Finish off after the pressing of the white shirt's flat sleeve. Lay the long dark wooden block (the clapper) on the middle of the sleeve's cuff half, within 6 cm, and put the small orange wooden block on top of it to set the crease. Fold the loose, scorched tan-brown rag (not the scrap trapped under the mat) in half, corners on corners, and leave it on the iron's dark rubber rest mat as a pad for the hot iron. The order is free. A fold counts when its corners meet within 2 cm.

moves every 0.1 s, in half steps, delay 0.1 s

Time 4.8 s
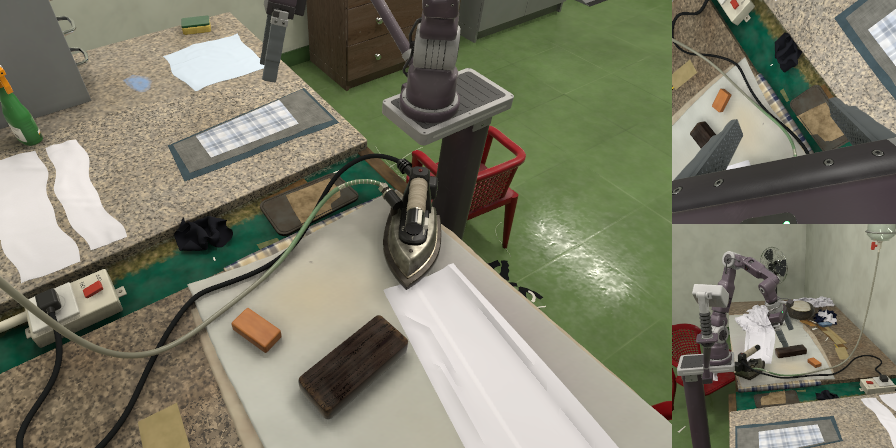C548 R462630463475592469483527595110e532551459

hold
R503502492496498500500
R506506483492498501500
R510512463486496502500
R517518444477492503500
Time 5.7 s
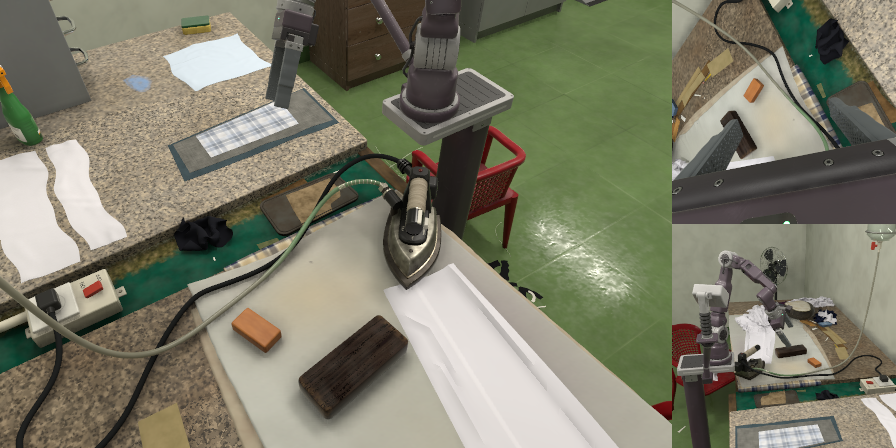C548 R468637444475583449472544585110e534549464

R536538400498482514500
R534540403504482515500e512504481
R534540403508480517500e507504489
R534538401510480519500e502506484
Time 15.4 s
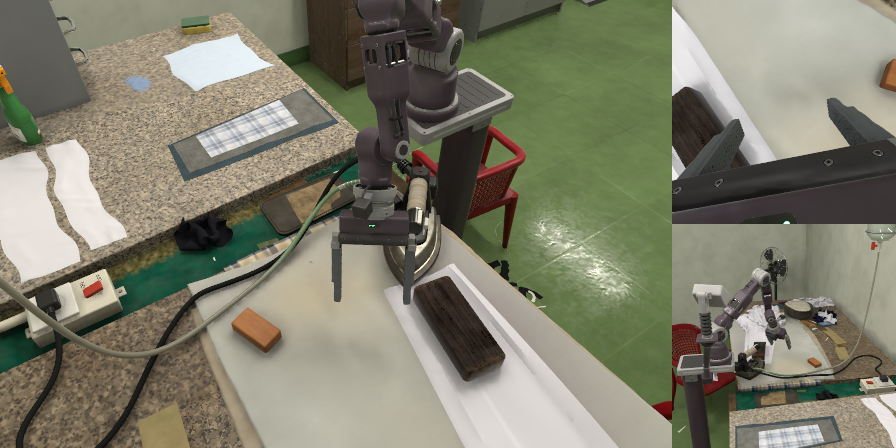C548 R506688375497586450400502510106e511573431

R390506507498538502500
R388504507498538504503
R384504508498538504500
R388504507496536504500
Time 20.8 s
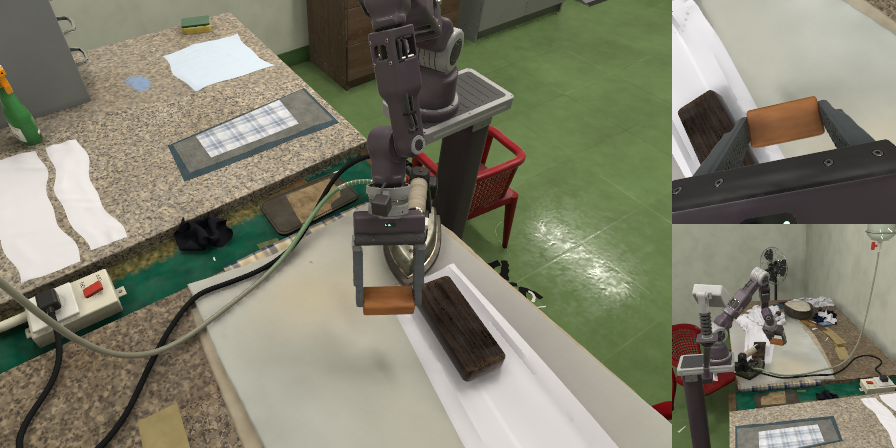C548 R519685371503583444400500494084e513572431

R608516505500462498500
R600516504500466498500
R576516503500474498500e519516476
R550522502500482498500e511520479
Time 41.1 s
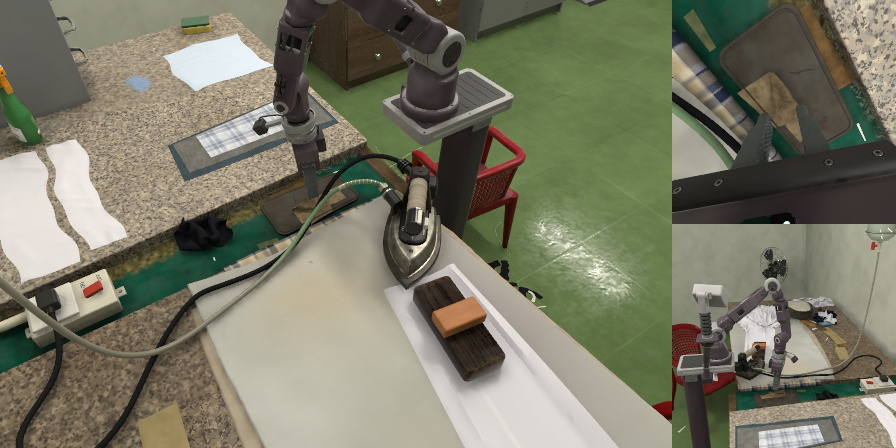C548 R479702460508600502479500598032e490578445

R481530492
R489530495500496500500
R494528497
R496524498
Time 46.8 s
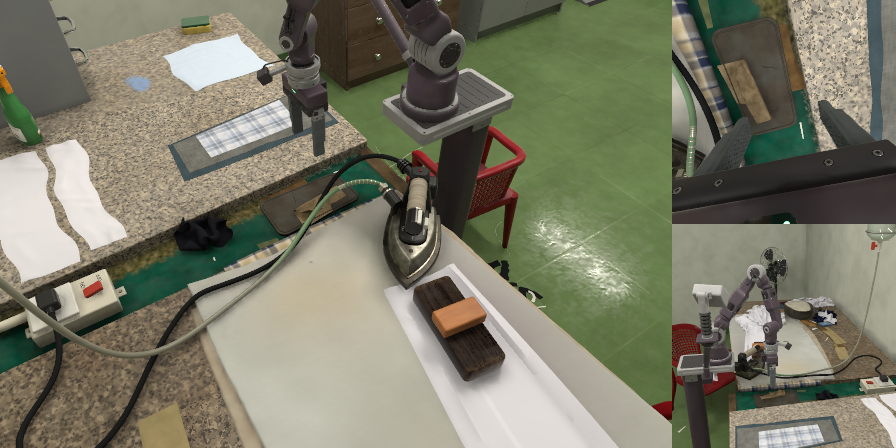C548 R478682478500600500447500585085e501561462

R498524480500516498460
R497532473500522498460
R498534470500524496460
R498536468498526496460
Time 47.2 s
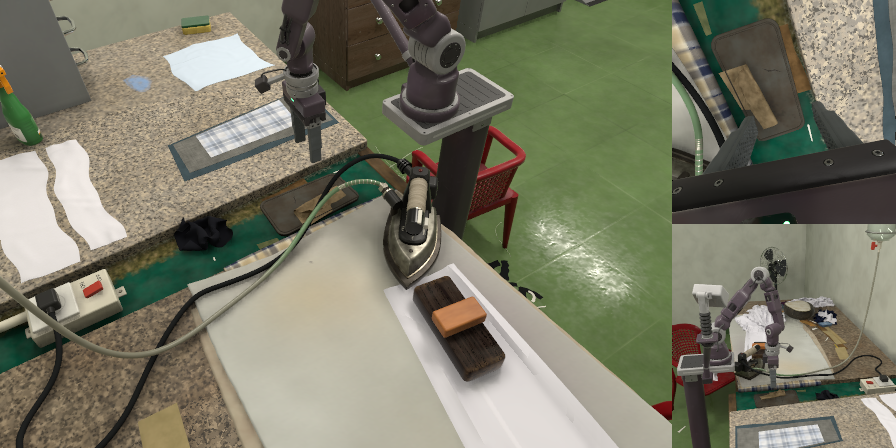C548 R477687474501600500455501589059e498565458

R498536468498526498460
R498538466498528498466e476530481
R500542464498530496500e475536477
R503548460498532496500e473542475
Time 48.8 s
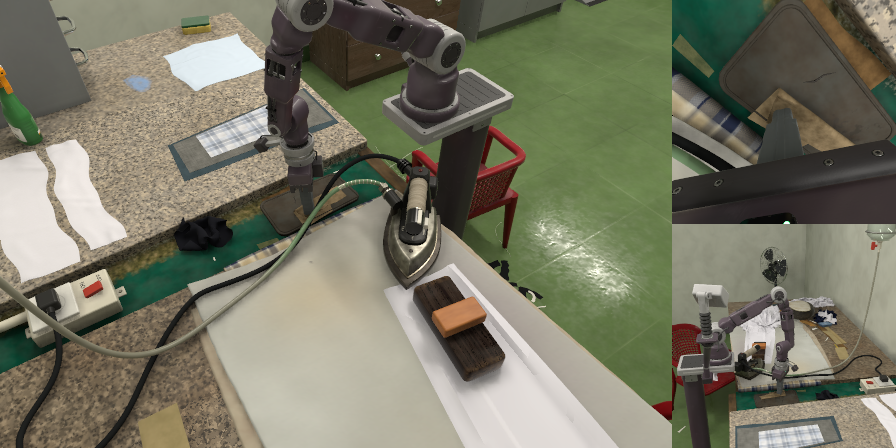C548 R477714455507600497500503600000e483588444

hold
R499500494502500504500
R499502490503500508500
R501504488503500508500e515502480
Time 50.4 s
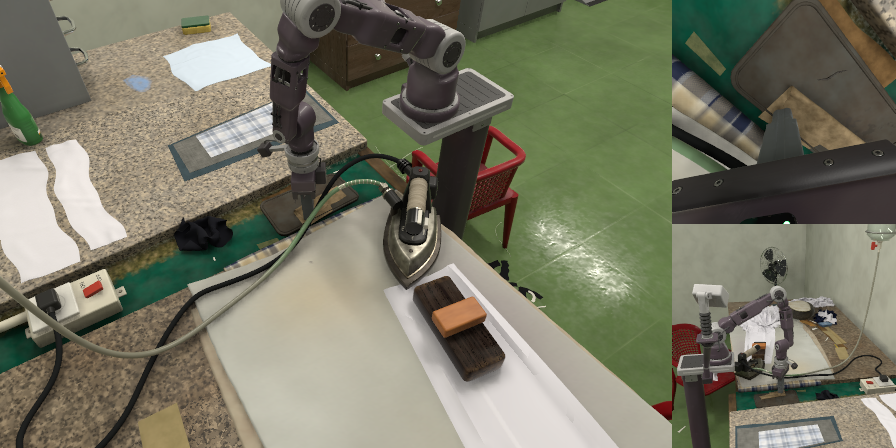C548 R477715451502600498499502600000e485589440

hold
R500502498
R500502496
R501502494
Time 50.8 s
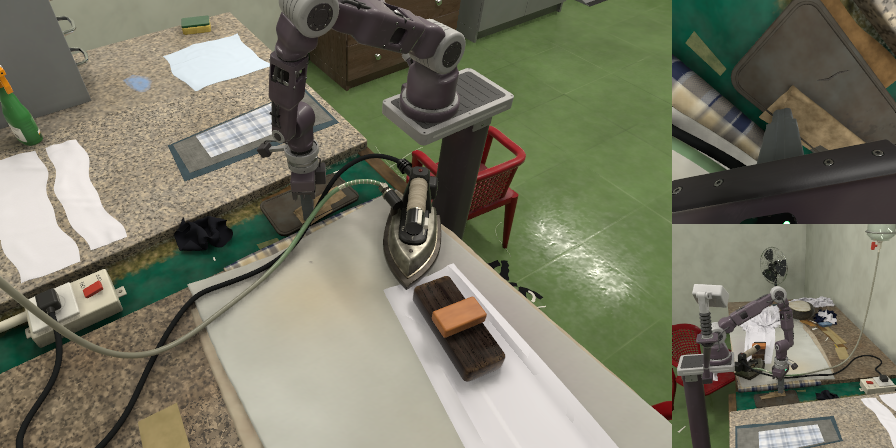C548 R477715451502600498499502600000e485589440

R499502494
R499500494
hold
R500502498
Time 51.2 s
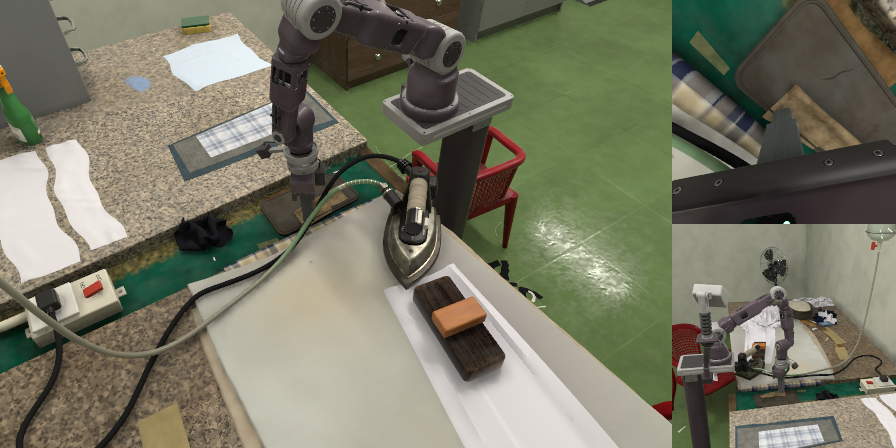C548 R477715450502600498499502600000e486589439

hold
R500500498
hold
hold
R500486500
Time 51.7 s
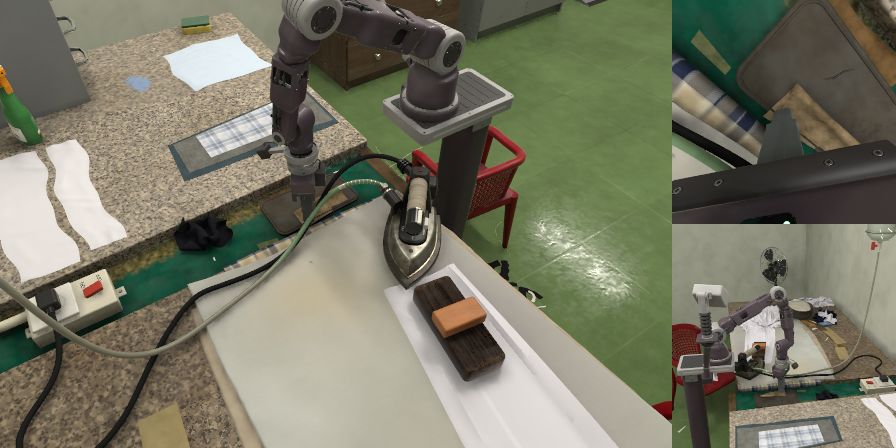C548 R477715449502600498499502600000e486589439

R500470502
R503462510
R506460517
R506466521
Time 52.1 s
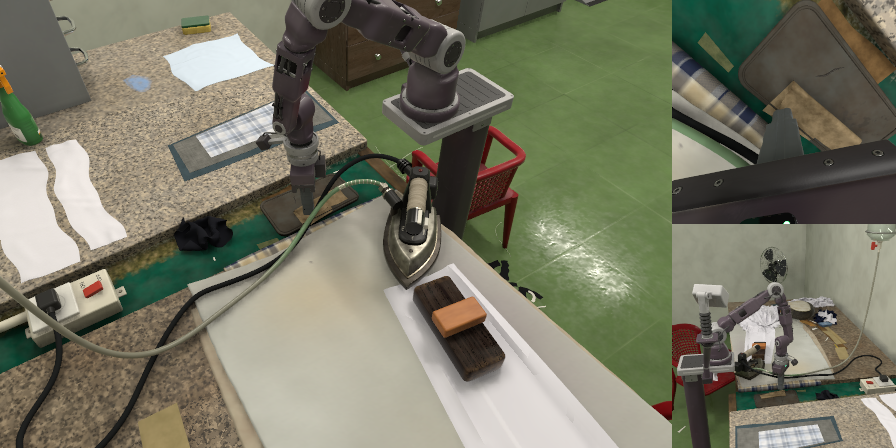C548 R478709451502600498499502600000e490585439

R506474519
R505486513
hold
hold
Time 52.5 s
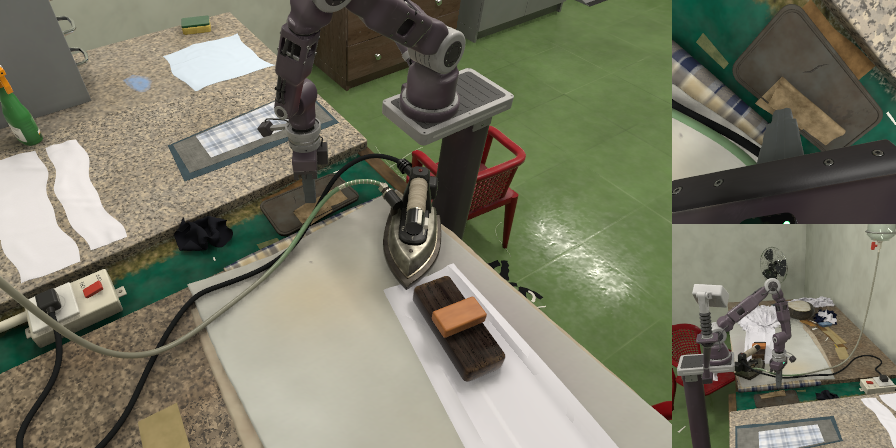C548 R479704454502600498499502600000e492579441

hold
R498520500502500502500
R498538502
R500544502504500502500
R500536502
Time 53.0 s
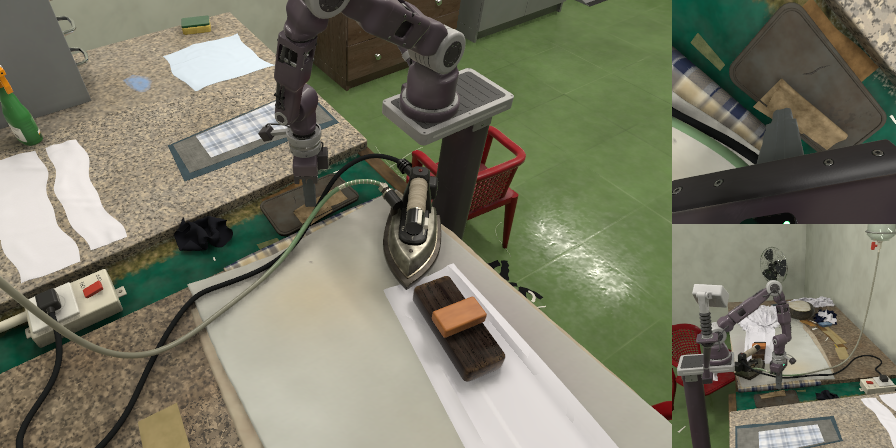C548 R478708454501600499499501600000e489583441

R500526500502500502500
R500516500
hold
hold
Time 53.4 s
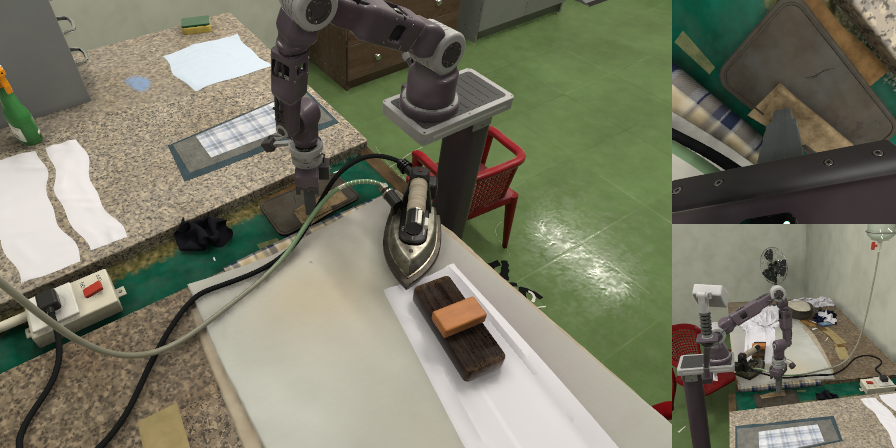C548 R479714454500600501499499600000e484588443

hold
R500502500
hold
hold
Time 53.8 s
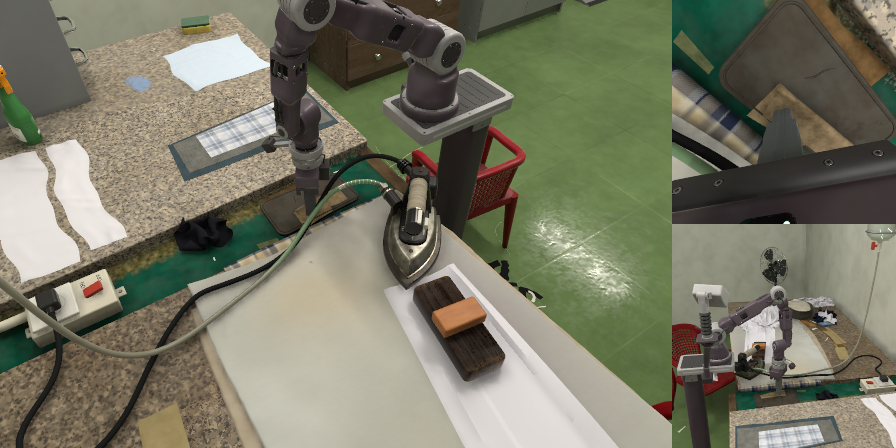C548 R479714454500600500499500600000e484588443

hold
R500502498
R500502498500496500500
R500502500500494500500
R500502500500494500500
R500500500500496500500
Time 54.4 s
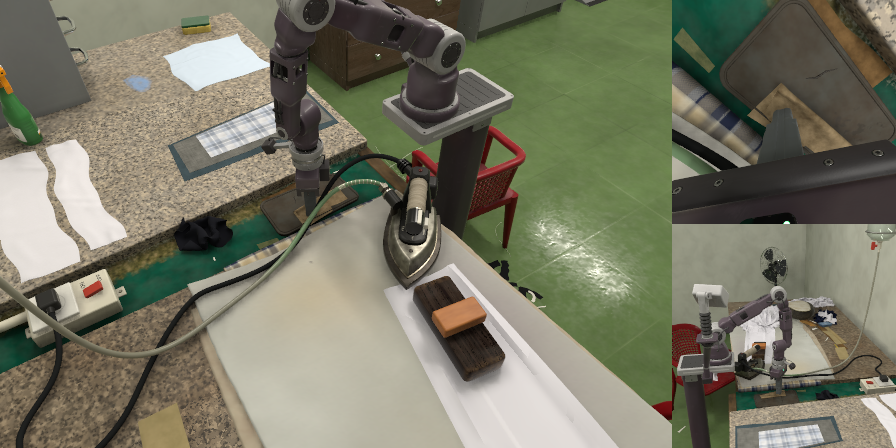C548 R478715454500600500497500600000e483588443

hold
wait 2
R500502498
R500502498500498500500
R500502500498496500500
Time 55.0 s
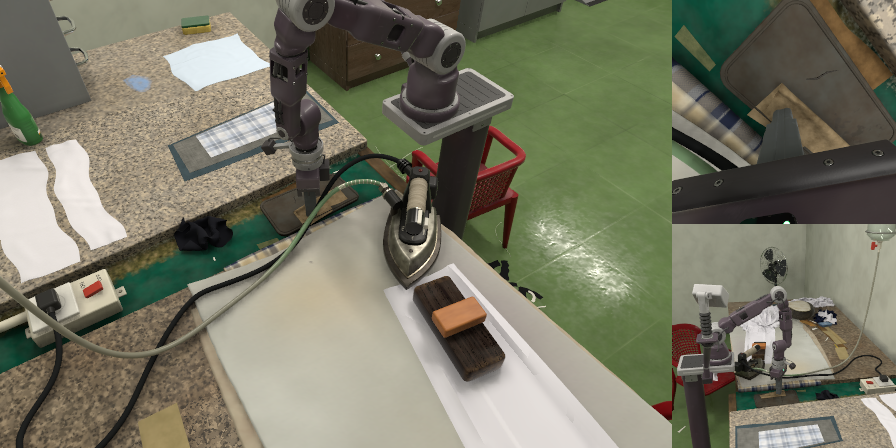C548 R479715454500600500495500600000e483588443

R500502500498496500500
R500502500500494500500
R500502498500494500500
R500502498500496500500
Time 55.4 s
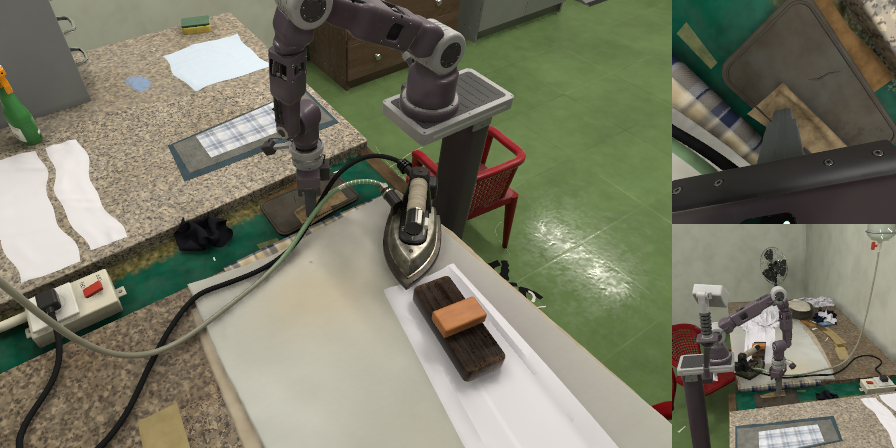C548 R479715454500600500492500600000e483588444

hold
R500502500
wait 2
R500502500500496500500
R500502500500492500500
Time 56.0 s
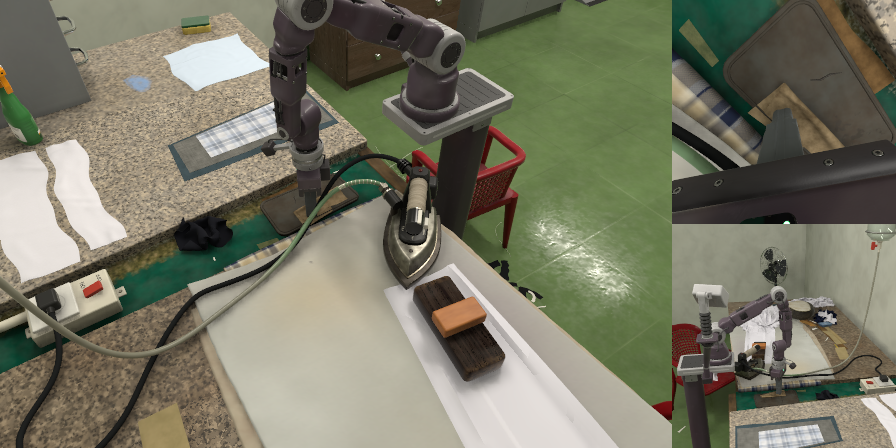C548 R479715454500600500490500600000e483588444

R502502500500488500500
R502502500500490500500
R500502500500494500500
hold
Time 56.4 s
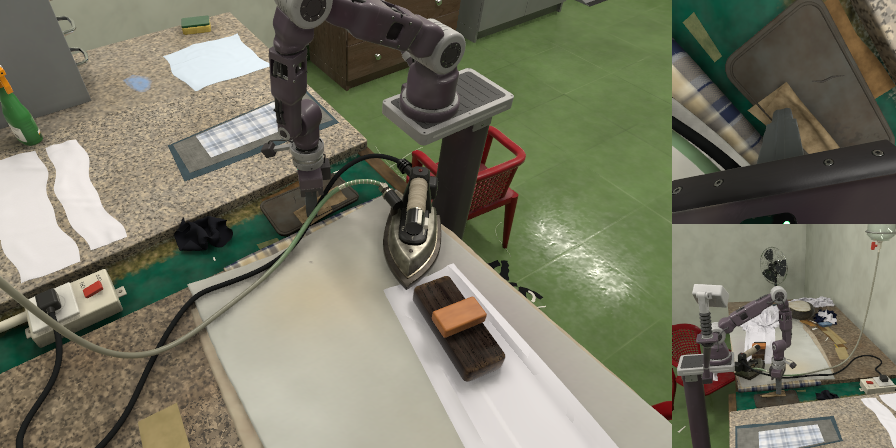C548 R479715454500600500484500599000e483588445

hold
R502502500
R504502500
R502500500
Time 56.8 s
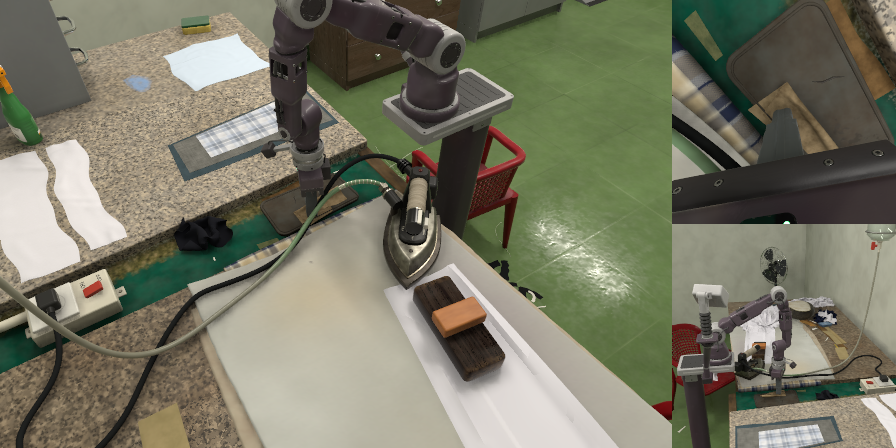C548 R479715454500600500483500599000e482588445

R502496500
R502478500
R501458506500498500510
R497444526500488500509
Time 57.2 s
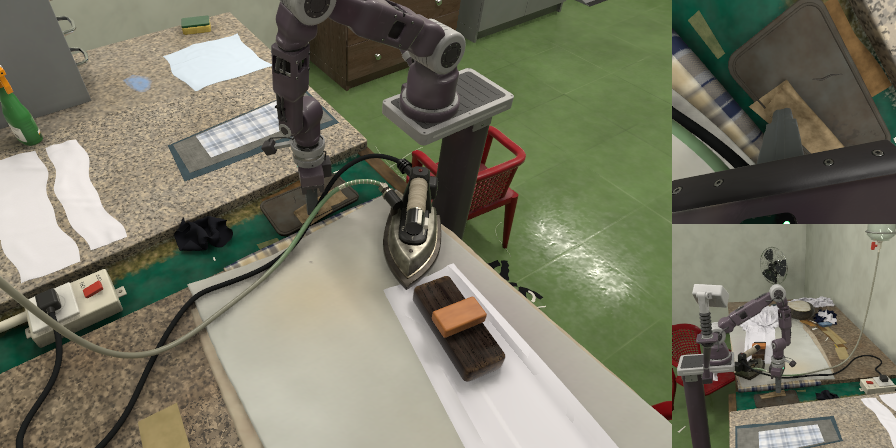C548 R479712454500600500483500599000e484586444

R497436546500478498518
R495434556500474498500
R497436558502474500540
R496444554502476500500
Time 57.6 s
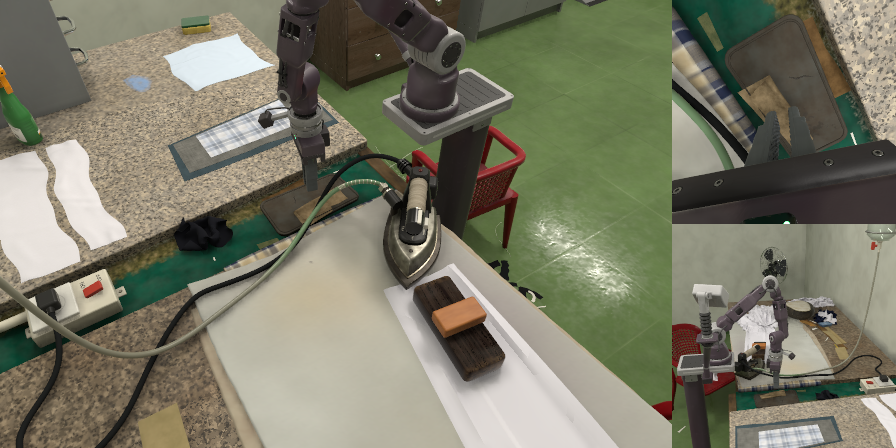C548 R478697464500600499466500594036e493572451

R496450548502478500535
R497454546502478500500
R497456544502480498520
R498464538500484498500
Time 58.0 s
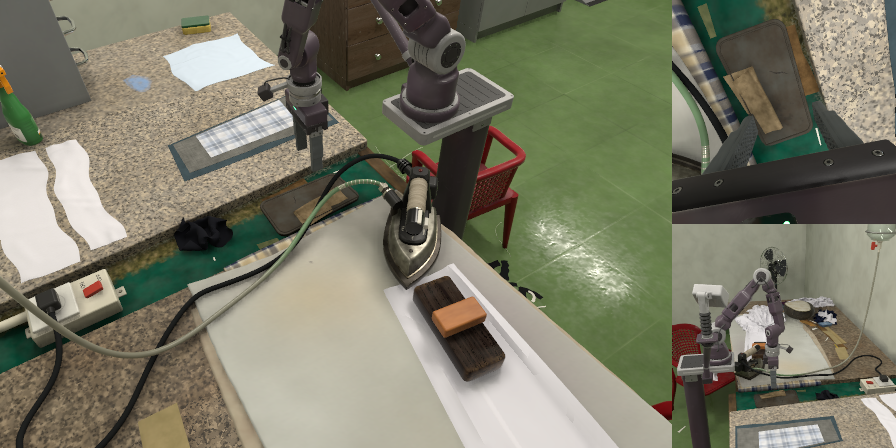C548 R478688473500600500453500588081e497566456

R498472530500488500500
R500484516502492500500
R499494506
hold
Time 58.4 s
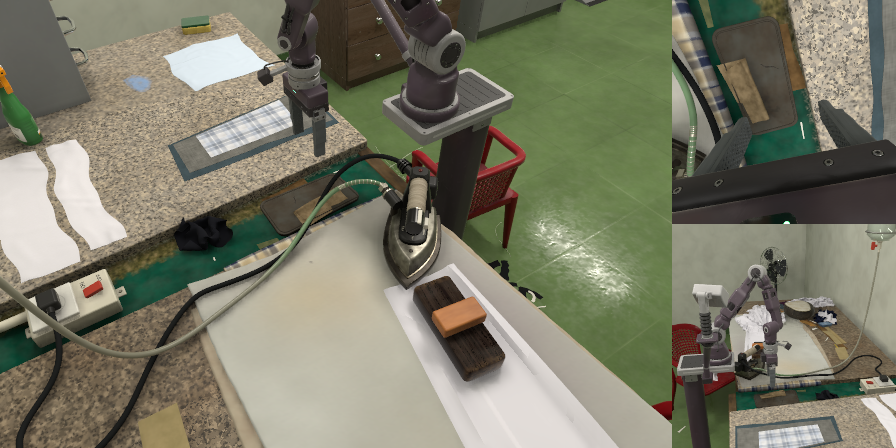C548 R478683478500600500446500584086e501562460

hold
hold
hold
hold
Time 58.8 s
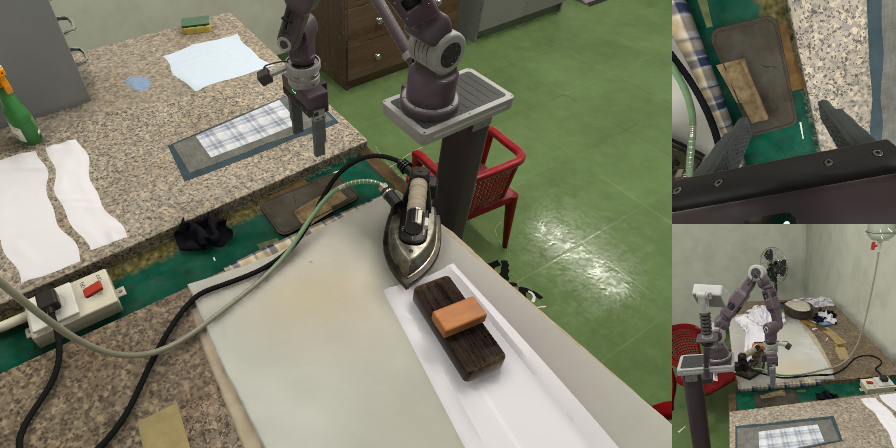C548 R478683478500600500447500584086e501562459

hold
hold
hold
hold
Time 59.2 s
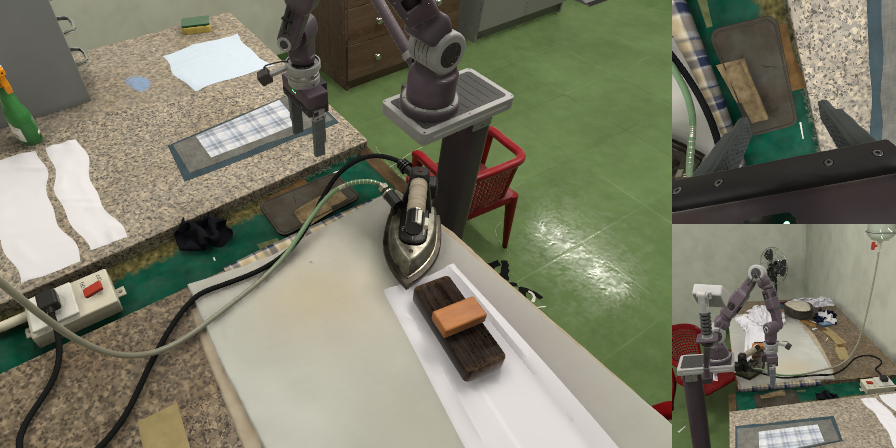C548 R478683478500600500447500584086e501562459

done
